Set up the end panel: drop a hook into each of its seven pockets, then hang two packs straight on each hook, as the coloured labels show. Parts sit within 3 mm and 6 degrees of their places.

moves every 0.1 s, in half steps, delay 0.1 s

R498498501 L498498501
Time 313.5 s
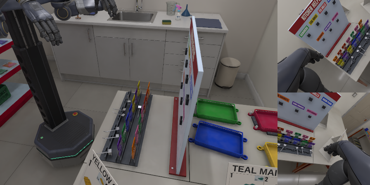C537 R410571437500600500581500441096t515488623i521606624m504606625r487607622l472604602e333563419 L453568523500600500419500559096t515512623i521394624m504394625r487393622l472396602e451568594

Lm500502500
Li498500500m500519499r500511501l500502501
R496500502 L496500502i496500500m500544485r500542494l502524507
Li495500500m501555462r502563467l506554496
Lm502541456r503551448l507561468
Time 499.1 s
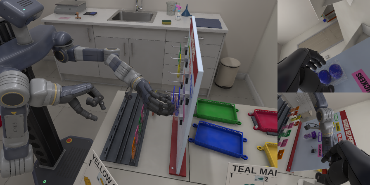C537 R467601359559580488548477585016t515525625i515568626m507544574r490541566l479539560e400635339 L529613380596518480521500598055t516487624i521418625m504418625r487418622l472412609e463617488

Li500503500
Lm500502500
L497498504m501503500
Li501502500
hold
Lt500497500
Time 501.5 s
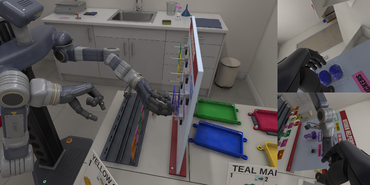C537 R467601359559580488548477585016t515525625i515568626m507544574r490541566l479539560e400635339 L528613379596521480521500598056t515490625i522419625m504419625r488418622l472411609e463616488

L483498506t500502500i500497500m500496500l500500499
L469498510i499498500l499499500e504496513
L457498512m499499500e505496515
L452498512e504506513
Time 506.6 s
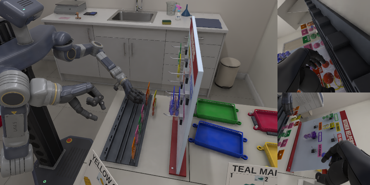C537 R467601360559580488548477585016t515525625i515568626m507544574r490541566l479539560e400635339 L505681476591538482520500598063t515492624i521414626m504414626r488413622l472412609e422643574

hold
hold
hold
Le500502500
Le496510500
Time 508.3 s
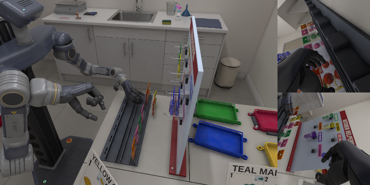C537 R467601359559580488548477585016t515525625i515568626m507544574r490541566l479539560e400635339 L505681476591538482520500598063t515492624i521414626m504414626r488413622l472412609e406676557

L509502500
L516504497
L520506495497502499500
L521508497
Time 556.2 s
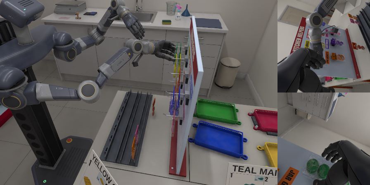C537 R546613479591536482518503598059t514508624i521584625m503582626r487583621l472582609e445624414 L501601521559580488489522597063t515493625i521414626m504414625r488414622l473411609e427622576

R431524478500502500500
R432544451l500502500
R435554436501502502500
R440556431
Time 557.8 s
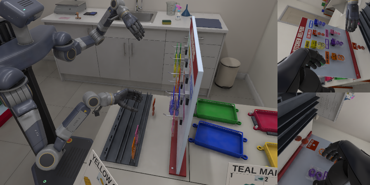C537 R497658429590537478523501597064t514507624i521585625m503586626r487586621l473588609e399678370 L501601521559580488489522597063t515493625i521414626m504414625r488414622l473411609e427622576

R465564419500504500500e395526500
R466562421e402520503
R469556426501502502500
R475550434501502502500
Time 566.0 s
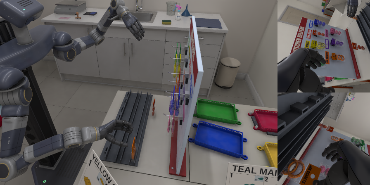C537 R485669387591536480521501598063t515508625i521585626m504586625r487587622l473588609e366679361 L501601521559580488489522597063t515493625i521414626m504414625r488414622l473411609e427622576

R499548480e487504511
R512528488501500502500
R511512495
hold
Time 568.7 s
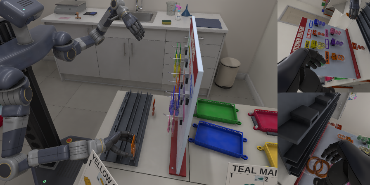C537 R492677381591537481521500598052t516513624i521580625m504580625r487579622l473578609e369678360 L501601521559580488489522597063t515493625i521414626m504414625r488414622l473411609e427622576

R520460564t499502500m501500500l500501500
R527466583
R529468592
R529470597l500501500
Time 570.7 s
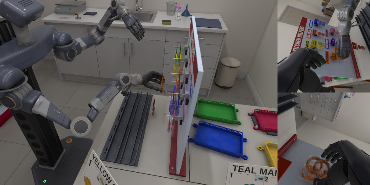C537 R533652465590538480521501598053t515512625i521580625m504580625r488581621l473584609e435656394 L501601521559580488489522597063t515493625i521414626m504414625r488414622l473411609e427622576

hold
hold
Rl500501500
R498500496
R508502494
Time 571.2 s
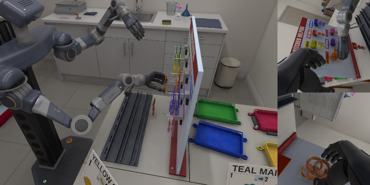C537 R535652464591537481521500598053t515512625i521580625m504580625r488581621l473585609e435655394 L501601521559580488489522597063t515493625i521414626m504414625r488414622l473411609e427622576

R517502494497500499500
R519504493
R519506493
R519506493
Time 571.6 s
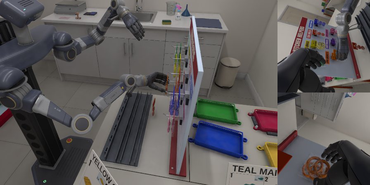C537 R538653464591537480521502598053t515512625i521580625m504580625r488581621l473586609e436653394 L501601521559580488489522597063t515493625i521414626m504414625r488414622l473411609e427622576

R520506495
R520506495
R520502495
R511502495
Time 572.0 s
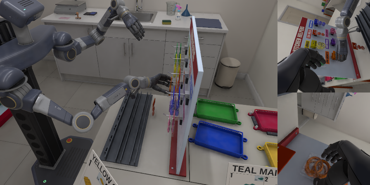C537 R543655462591537480521502598053t515512625i521580625m504580625r488581621l473586609e437651396 L501601521559580488489522597063t515493625i521414626m504414625r488414622l473411609e427622576

R501502497
R496502497
hold
hold
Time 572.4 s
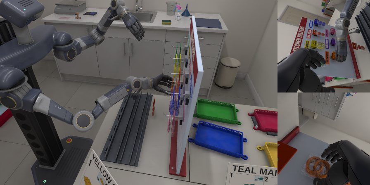C537 R545656462591537480521502598053t515512625i521580625m504580625r488581621l473586609e438651396 L501601521559580488489522597063t515493625i521414626m504414625r488414622l473411609e427622576

Rt499505500i500497500l500501500
Rt499503500i500498500
R497500499t500501500i500499500m500499500l500499500
R497502499t501499500i500501500m500501500r500501500l500499500
R497502499t501498500i500503500m500502500r500502500l500501500
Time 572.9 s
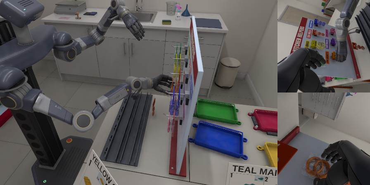C537 R545656462591537480521502598053t515512625i521580626m504580625r488581621l473586609e438651396 L501601521559580488489522597063t515493625i521414626m504414625r488414622l473411609e427622576

R495502498t501497500i500504500m500504500r500504500
R481500502t500496500i500504500m500504500r500504500
R464498504t500497500r500503500l500501500
R446500508m500502500r500502500e486522485
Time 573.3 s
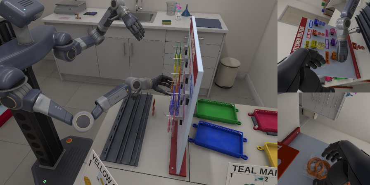C537 R544656462591537480521502598059t515510625i521584626m504583625r488584621l473587609e437652396 L501601521559580488489522597063t515493625i521414626m504414625r488414622l473411609e427622576

R431502509501500502500e478532482
R413512500502502504500e465548479
R404522489502504504500
R407542478503504505500
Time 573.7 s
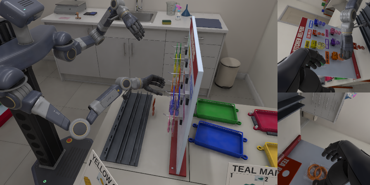C537 R529658464590538480521501598063t515508625i521585626m504586625r488586621l473588609e432660392 L501601521559580488489522597063t515493625i521414626m504414625r488414622l473411609e427622576

R422560471503504507500
R448572467503504507500
R475574468503504505500
R499554476
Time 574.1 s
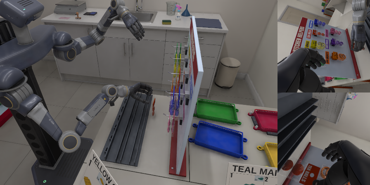C537 R513670458588542479523500597063t515508625i521585626m504586625r488586621l473588609e418674387 L501601521559580488489522597063t515493625i521414626m504414625r488414622l473411609e427622576

R513532485
R510514493
hold
hold
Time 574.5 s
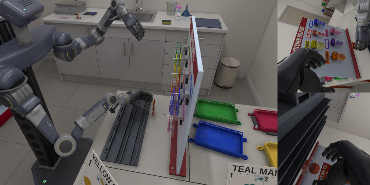C537 R514678455587543478524499597063t515508625i521585626m504586625r488586621l473588609e414677386 L501601521559580488489522597063t515493625i521414626m504414625r488414622l473411609e427622576

hold
R499498498
R501498497501502502500
R507502497500504500500
R516506497500506500500
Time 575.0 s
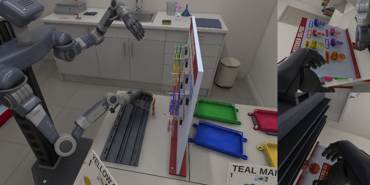C537 R514678455587544478525499597063t515508625i521585626m504586625r488586621l473588609e415676386 L501601521559580488489522597063t515493625i521414626m504414625r488414622l473411609e427622576

R518508496
R520508495
R519508493
R513506494
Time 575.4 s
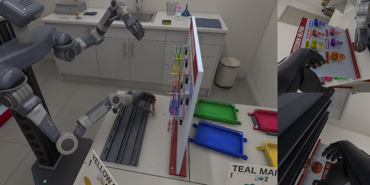C537 R519680454586544475528500596063t515508625i521585626m504586625r488586621l473588609e416675387 L501601521559580488489522597063t515493625i521414626m504414625r488414622l473411609e427622576

R505502496
R501500497
hold
hold
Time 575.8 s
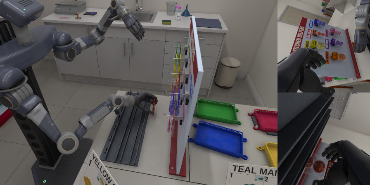C537 R521681453586544476527499596063t515508625i521585626m504586625r488586621l473588609e417675387 L501601521559580488489522597063t515493625i521414626m504414625r488414622l473411609e427622576

R497498499t500503500i500496500m500496500r500496500l500497500
Rt500504500m500495500r500495500l500496500
Ri500496500l500496500
Rt500504500i500498500
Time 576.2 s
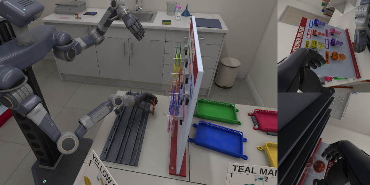C537 R521681453586544476527499596057t515510625i521582626m504582625r488582621l473584610e417675387 L501601521559580488489522597063t515493625i521414626m504414625r488414622l473411609e427622576

Ri500498500
Rt500506499i500496499m500498499r500494500l499494500
R497496499
R497482499t500507500i500495500m500496500r500494500l500495500
R497464499t500507500l500497500
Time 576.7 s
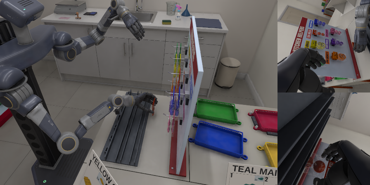C537 R521681453586544476527500596053t516512624i521580625m504580625r488576621l472578610e417675387 L501601521559580488489522597063t515493625i521414626m504414625r488414622l473411609e427622576

R497448499t500506500l500501500
R498438496t500505500i500497500m501498500
R498430481t499503500i500498500m501499500
R496420464i500499500l500501500
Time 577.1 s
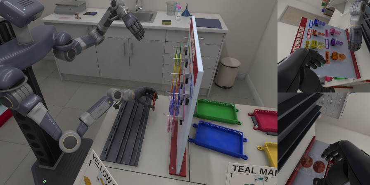C537 R521669453586544476527499596052t516512625i521579626m504580626r488574621l472579610e421671386 L501601521559580488489522597063t515493625i521414626m504414625r488414622l473411609e427622576

R496414451500498500500t499502500
R496410446500496500500l500501500
R495408444500496500500t500502500
R493408445i500499500l500501500e517446458
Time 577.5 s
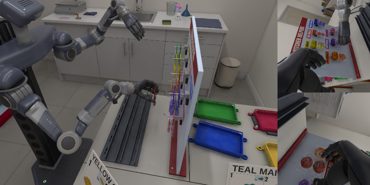C537 R520653444587544477526500597053t515511625i521579626m504580626r488574621l472580610e425663379 L501601521559580488489522597063t515493625i521414626m504414625r488414622l473411609e427622576

R495408444500498500500t500501500m499499500l500501500
R495410444500496500500
R495410444l500501500
R495410444500498500500t501504499
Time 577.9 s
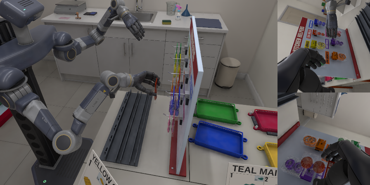C537 R519631431587544479523500597054t515511625i521580626m504580626r488574621l472581610e428652370 L501601521559580488489522597063t515493625i521414626m504414625r488414622l473411609e427622576

R495408444500498500500t501508499i500497499l500501500
R498410445500498500500m500498499
R506422453500498500500t500505500r500499500l500501500
R516440459500498500500t500504500i500497500l500501500
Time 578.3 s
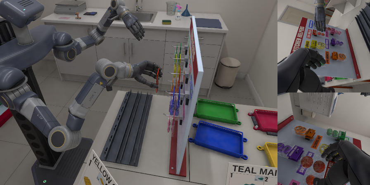C537 R520611419588544481521500598052t516512624i521580625m503580625r488574621l472582610e430640365 L501601521559580488489522597063t515493625i521414626m504414625r488414622l473411609e427622576

R524466473t499503500i500498500l500501500
R526488485t499503500l500501500
R515498495499500498500t499502500l500501500
Rt500502500l500501500
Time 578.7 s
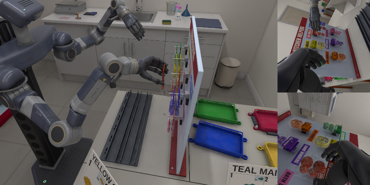C537 R525606414588545482521500598053t515511624i521579625m503579625r488573621l472583610e432633365 L501601521559580488489522597063t515493625i521414626m504414625r488414622l473411609e427622576

Ri500499500l500501500
Rl500501500
R499500498t500503500i500498500l500501500
R510500497501500502500t500504500
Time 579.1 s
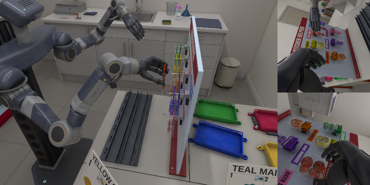C537 R525606414588544481521500598053t515511625i521579625m503579625r488573621l472584610e432633366 L501601521559580488489522597063t515493625i521414626m504414625r488414622l473411609e427622576

R518502496l500501500
R522504494
R519508493l500501500
R520508495t500503500
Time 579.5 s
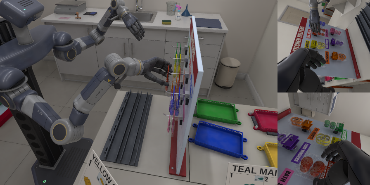C537 R529606414587545482521500598053t515511625i521579625m503579625r488573621l472586610e433632367 L501601521559580488489522597063t515493625i521414626m504414625r488414622l473411609e427622576

R520508495l500501500
R522504494e504490505
R519502493
R511502495t500504500l500501500
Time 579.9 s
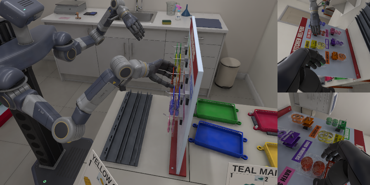C537 R535608413587545482521500598053t515511625i521579625m503579625r488573621l472587609e434631368 L501601521559580488489522597063t515493625i521414626m504414625r488414622l473411609e426622576

R501504497
Rm501499500
hold
hold
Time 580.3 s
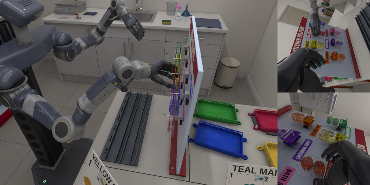C537 R536609412587545482520500598053t515511625i521579625m504579625r488573621l472588609e434631369 L501601521559580488489522597063t515493625i521414626m504414625r488414622l473411609e426622576

R497500499501500502500t500502500i500499500m500499500
Rt500499500i499500500m499500500
Rt500498500i500502500m499501500r500502500l500502500
Rt500497500i500503500m500503500r500503500l500503499
Rt500496500i500504500m500504500r500505500l500504499
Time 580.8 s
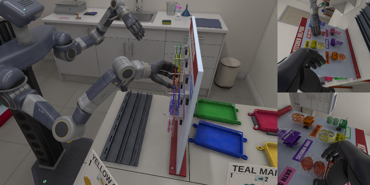C537 R536609412587546482521500598054t515510625i521580625m504580625r488573621l472588609e434631369 L501601521559580488489522597063t515493625i521414626m504414625r488414622l473411609e426622576

Rt500498500i500505500m500505500r500507500l500502499
Rr500510500l500501500
Rl500498500
R489498501
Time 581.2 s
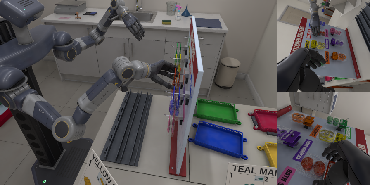C537 R536609412587546482521500598062t515507625i521585625m504585625r488580621l473590609e434631369 L501601521559580488489522597063t515493625i521414626m504414625r488414622l473411609e426622576

R477498502
R462498505
R450498507
R445502491500500496500
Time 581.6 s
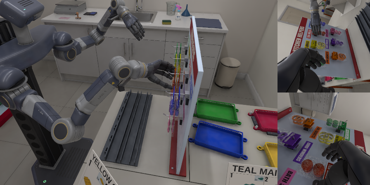C537 R531609413587546482520500598063t515507625i521586625m503586625r488586621l473588609e433633367 L501601521559580488489522597063t515493625i521414626m504414625r488414622l473411609e426622576

R447506464499500489500
R455510435497500484500
R463514416495500480500
R469516408496500478500
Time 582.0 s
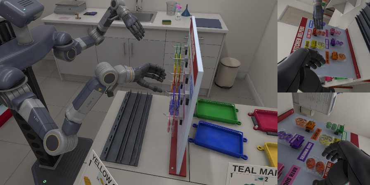C537 R521610407590539481520500598063t515507625i521586625m503586625r488586621l473588609e425641360 L501601521559580488489522597063t515493625i521414626m504414625r488414622l473411609e426622576

R471514408496500478500e439552472
R482512418495500480500
R499508434497500484500
R516506455
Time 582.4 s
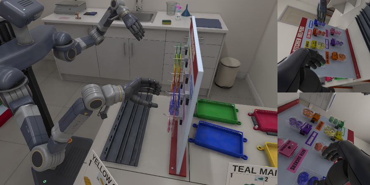C537 R516613387595523480520500598063t515507625i521586625m503586625r488586621l473588609e413653354 L501601521559580488489522597063t515493625i521414626m504414625r488414622l473411609e427622576

R524502477500502496500
R520498495
hold
hold
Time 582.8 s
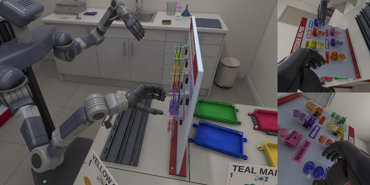C537 R520614381596518480521499598063t515507625i521586625m503586625r488586621l473588609e412654355 L501601521559580488489522597063t515493625i521414626m504414625r488414622l473411609e427622576

hold
hold
R512498497
R524498495501498502500
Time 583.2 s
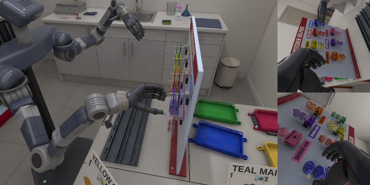C537 R520613381596518479521499598063t515507625i521586625m503586625r488586621l473588609e413654355 L501601521559580488489522597063t515493625i521414626m504414625r488414622l473411609e427622576

R526498494
R522498494
R520498495
R518498496
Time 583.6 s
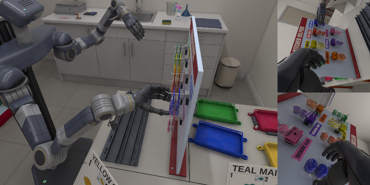C537 R526613380596519480520499598063t515507625i521586625m503586625r488586621l473588609e416651356 L501601521559580488489522597063t515493625i521414626m504414625r488414622l473411609e427622576

R509498496
hold
hold
hold
hold
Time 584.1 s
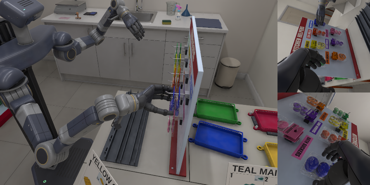C537 R528613379596519480520499598063t515507625i521586625m503586625r488586621l473588609e417650357 L501601521559580488489522597063t515493625i521414626m504414625r488414622l473411609e427622576

Rt501505500i500496500m500497500r499497500
hold
Rt501505500r500497500
Ri500497500m500497500r500497500
hold
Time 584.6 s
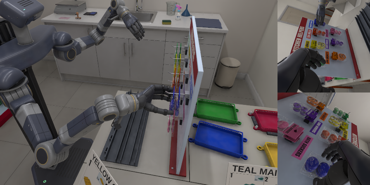C537 R528613379596519480520499598055t516512625i521582625m504583625r487583621l473588609e417650357 L501601521559580488489522597063t515493625i521414626m504414625r488414622l473411609e427622576

hold
Ri500498500m501498500
Ri501497500m501497500
Rt499501499
hold
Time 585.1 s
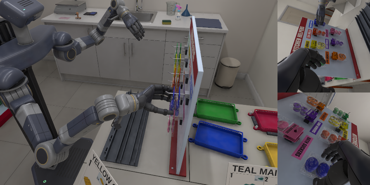C537 R528613379596519480520499598054t516511625i521580625m504580625r487581621l473588609e417650357 L501601521559580488489522597063t515493625i521414626m504414625r488414622l473411609e427622576

Ri500499500
Rt500505500i499500500
Ri499501500m499499499
R497498499m499500499
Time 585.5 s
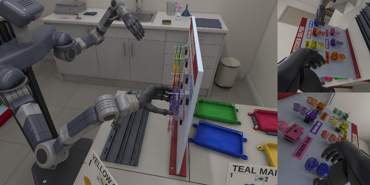C537 R528613379596519480520499598053t515511624i521580625m504580625r487581621l473588609e417650357 L501601521559580488489522597063t515493625i521414626m504414625r488414622l473411609e427622576

R496496500499500503500
R495494498
R495494498499500503500
R496500497
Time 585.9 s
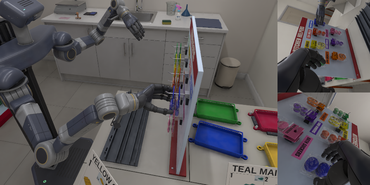C537 R528613379596520480520500598053t516513624i521581625m503581625r487581621l473588609e418649356 L501601521559580488489522597063t515493625i521414626m504414625r488414622l473411609e427622576

R497504499
hold
hold
hold
Rt500501500m500499500
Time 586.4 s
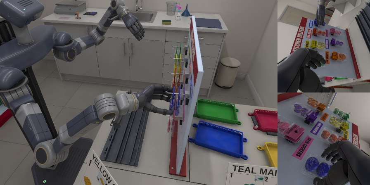C537 R528613379596521480520500598053t516513624i521581625m503581625r487582621l473588609e418649356 L501601521559580488489522597063t515493625i521414626m504414625r488414622l473411609e427622576

Rt499500500m500499500
Rt500498500i500502500m500502500r500502500l500502500
Rt500497500i500503500m500503500r500503500l500503500
Rt500496500i500505500m500504500r500504500
R496498500i500503500r500503500l500499500
R481498502l499500500
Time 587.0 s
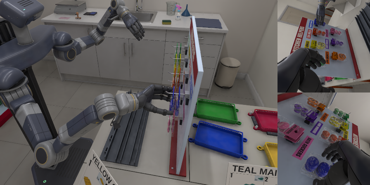C537 R528613379596521480520500598061t515509624i521585625m503584625r487585621l473590609e418649356 L501601521559580488489522597063t515493625i521414626m504414625r488414622l473411609e427622576

R465500506
R451498508l499503499e473516486
R439496507503500501500e469514482
R428490493508504512500
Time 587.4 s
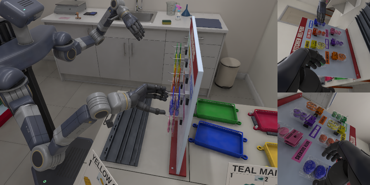C537 R520613381596521480520500598062t515508624i521585625m503585625r487586621l472589609e414652355 L501601521559580488489522597063t515493625i521414626m504414625r488414622l473411609e427622576

R421484480515508522500
R422478471519508524500
R423478466521508525500
R425476465522510527500
